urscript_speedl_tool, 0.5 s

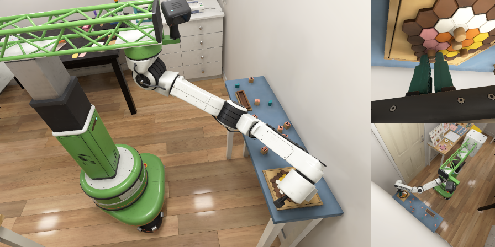R 361 798 388, 45 80 39, -65 0 76, 11. Base. Camera 834, -7 73 68, 100 10 0

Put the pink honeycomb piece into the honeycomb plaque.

speedl(in_tool([0.000, 0.002, 0.001, 0.00, 0.00, 0.00]), a=5)
rq_move(184)
set_base([0.000, 0.000, 0.000])
